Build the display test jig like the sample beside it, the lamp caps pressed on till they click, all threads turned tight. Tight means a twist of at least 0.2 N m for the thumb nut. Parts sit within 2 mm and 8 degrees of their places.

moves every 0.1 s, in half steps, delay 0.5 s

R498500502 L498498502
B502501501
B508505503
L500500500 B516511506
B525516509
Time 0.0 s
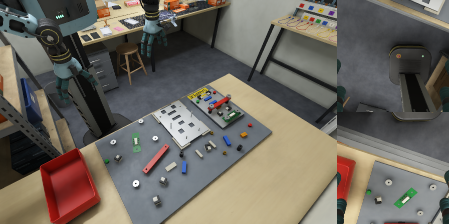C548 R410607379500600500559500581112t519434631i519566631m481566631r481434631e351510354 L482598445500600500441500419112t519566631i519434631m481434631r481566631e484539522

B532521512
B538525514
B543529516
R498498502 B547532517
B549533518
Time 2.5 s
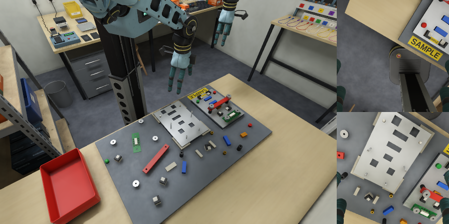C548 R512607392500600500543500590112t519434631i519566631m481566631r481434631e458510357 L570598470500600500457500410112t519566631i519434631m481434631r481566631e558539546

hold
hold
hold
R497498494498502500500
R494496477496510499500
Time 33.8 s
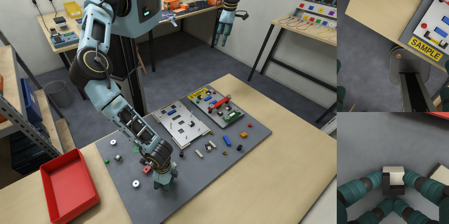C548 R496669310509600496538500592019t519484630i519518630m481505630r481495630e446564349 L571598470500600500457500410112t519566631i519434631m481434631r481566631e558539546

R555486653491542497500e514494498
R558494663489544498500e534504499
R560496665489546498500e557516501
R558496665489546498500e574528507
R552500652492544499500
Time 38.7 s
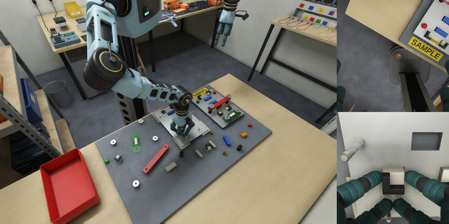C548 R516666369508599493581498558025t519480631i519521631m481508630r481492630e454566350 L571598470500600500457500410112t519566631i519434631m481434631r481566631e558539546

R535450478495464497500
R564464459491434493500e530482499
R592480443488406490500e549486504
R610490430488388486500
R616494425489380481500
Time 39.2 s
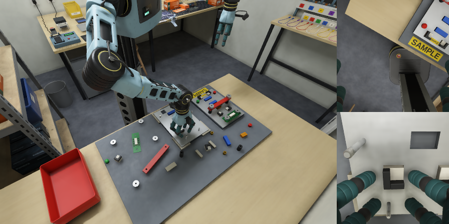C548 R516664369508599493581498558035t519474631i519525631m481523631r481477631e453565350 L571598470500600500457500410112t519566631i519434631m481434631r481566631e558539546

R605498431491388481500
R582504444493408483500
R555510463496438486500
R527512480497466492500
R511510492
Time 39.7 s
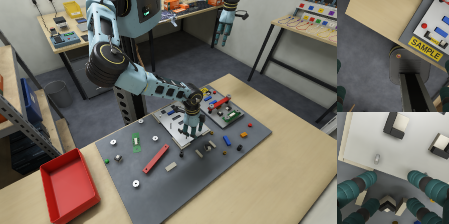C548 R530657361516599494544498590033t519475631i519524631m481524631r481476631e458561350 L571598470500600500457500410112t519566631i519434631m481434631r481566631e558539546

hold
hold
hold
hold
R498512502
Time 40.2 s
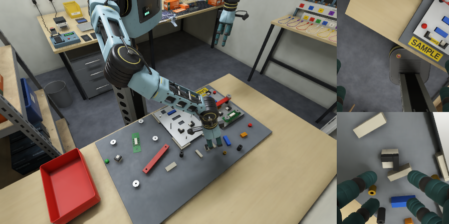C548 R547658350527596504485500599033t519475631i519524631m481524631r481476631e467564354 L571598470500600500457500410112t519566631i519434631m481434631r481566631e558539546

R498524502
R498536502
R500540502502502500500t500504500i500495500m500495500r500505500
R500536502
R498528502m500495500r500505500
Rt500504500i500496500m500495500r500505500
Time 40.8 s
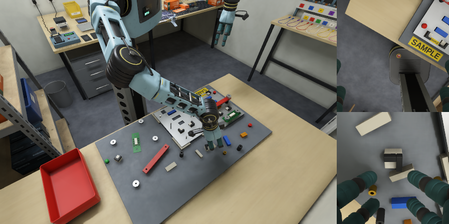C548 R548660350527596504484501599033t519475631i519524631m481524631r481476631e468565354 L571598470500600500457500410112t519566631i519434631m481434631r481566631e558539546

Ri500496500m500495500r500505500
Rt500504500i500496500m500495500r500505500
Rt500499500i500501500m500495500r500505500
Ri500501500m500495500r500505500
Rm500495500r500505500
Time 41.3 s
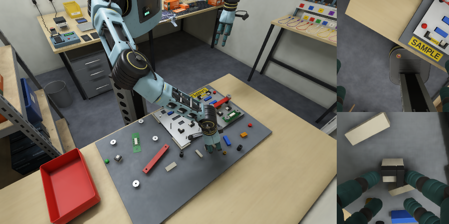C548 R548667350527596505484500599025t519479631i519520631m481520631r481480631e471570357 L571598470500600500457500410112t519566631i519434631m481434631r481566631e558539546

Rm500495500r500505500
Rm500495500r500505500
Rt500499500m500495500r500505500
Rm500495500r500505500
Rt500502500i500495499m500497499r500504499
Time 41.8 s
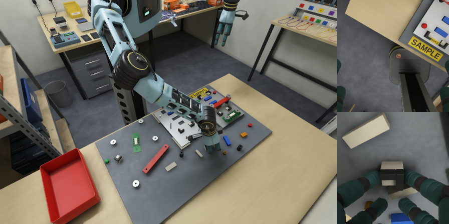C548 R548668350527596505484500599023t519480631i519519631m481514631r481486631e471571358 L571598470500600500457500410112t519566631i519434631m481434631r481566631e558539546

Rt500508498i500488496m500490495r500510495
Rt500513496i500481492m500483490r500517490
Rt500513496i500481492m500482490r500518490
Ri500481492
Rt500512496
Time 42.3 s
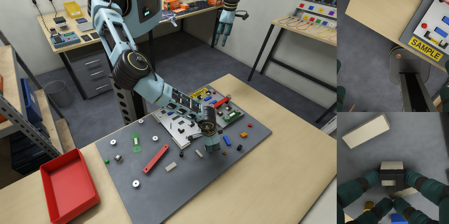C548 R548668350527596505484500599025t519479631i519519631m481507631r481493632e471571358 L571598470500600500457500410112t519566631i519434631m481434631r481566631e558539546

R496490503
R497474505
R487450520498510498500
R471424547497524496500e460442462
R450424581495542497500
R429446614495558497500
R414472637495568495500
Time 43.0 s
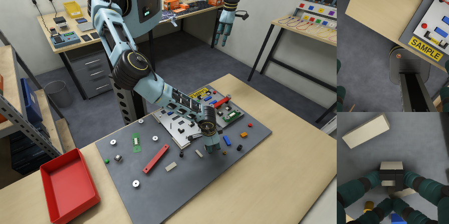C548 R548668350527596505484500599019t519481630i519516630m481505630r481495630e471571357 L571598470500600500457500410112t519566631i519434631m481434631r481566631e558539546

R412488648493574493500
R410494650493578493500
R413496651493578493500
R411496652491578495500
R410498650491576497500e557578552
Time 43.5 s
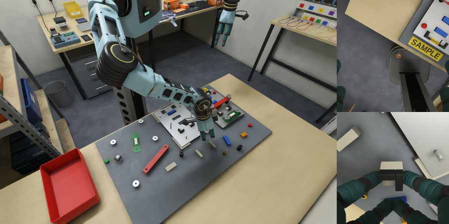C548 R541656361528596496505503600019t519481630i519516630m481505630r481495630e462561351 L571598470500600500457500410112t519566631i519434631m481434631r481566631e558539546

R418510632492568499500e558580562
R434532606494554499500
R455542572496536501500
R476536538498520500500
R488522516
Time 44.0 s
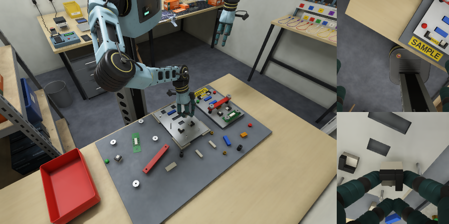C548 R521655391524594476556507583019t519481630i519516630m481505630r481495630e461569353 L571598470500600500457500410112t519566631i519434631m481434631r481566631e558539546

hold
hold
hold
R498500500
hold
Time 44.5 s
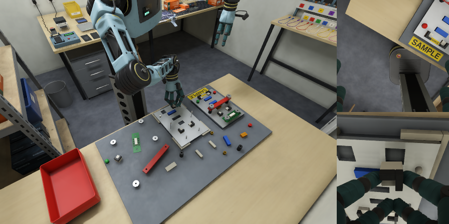C548 R509659410515593465581509558019t519481630i519516630m481505630r481495630e469584365 L571598470500600500457500410112t519566631i519434631m481434631r481566631e558539546

hold
R500504500502500502500
R502510500505500505500
R502512500
R500510500
R498506500
R498504502
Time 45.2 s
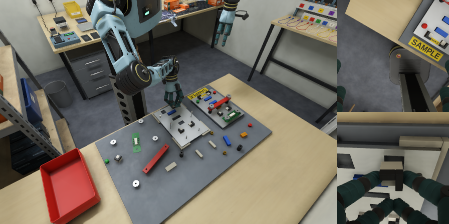C548 R508662411514593465582509556019t519481630i519516630m481505630r481495630e469584366 L571598470500600500457500410112t519566631i519434631m481434631r481566631e558539546

R499502504
R499502504502500500500
R498504502508500499500
R496506499514500498500
R495508497517500495500
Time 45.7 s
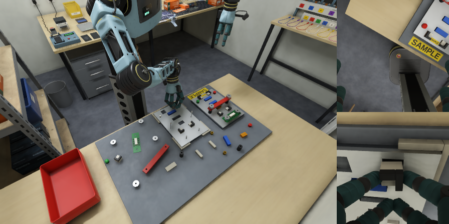C548 R508664411511594467582510556019t519481630i519516630m481505630r481495630e469585366 L571598470500600500457500410112t519566631i519434631m481434631r481566631e558539546

R497508494517500495500
R497506494514500496500
R497504496510500498500
hold
hold
